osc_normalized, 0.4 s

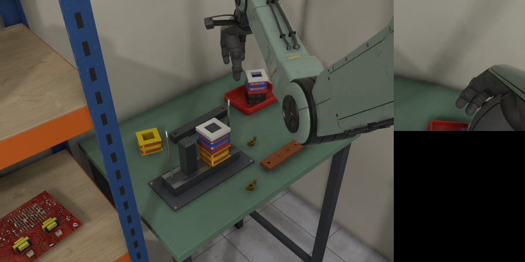R 797 -190 943, 0 0 -100, 95 -32 0, 72, tips 20 11 149, 27 102 150, 5 102 149, -17 102 145. Base. Camera 2 288 1440, 72 -33 -61, -45 -89 -6

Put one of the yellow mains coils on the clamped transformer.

[-0.073, 0.554, -0.117, 0.006, 0.002, 0.120, -0.26, 0.000, 0.000, 0.000, 0.000, 0.000, 0.000, 0.000, 0.000, 0.000, 0.000, 0.000, 0.000, 0.000, 0.000, 0.000]
